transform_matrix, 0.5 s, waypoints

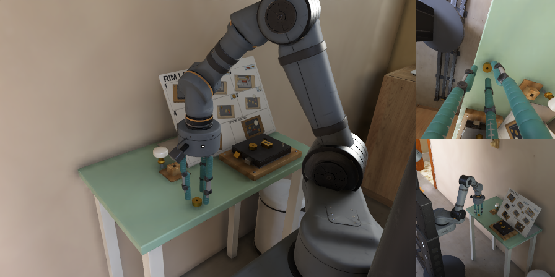R 441 -9 40, 0 1 -100, 48 88 1, 42. Base. Camera -94 402 558, 68 -56 -47, -63 -78 1
matrix: -0.880 0.476 0.003 0.441 0.476 0.880 0.006 -0.009 0.001 0.007 -1.000 0.040; gripper: 0.042
base: 0.000 0.000 0.000

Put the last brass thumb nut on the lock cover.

matrix: -0.871 0.492 0.005 0.445 0.492 0.871 0.006 -0.006 -0.001 0.007 -1.000 0.018
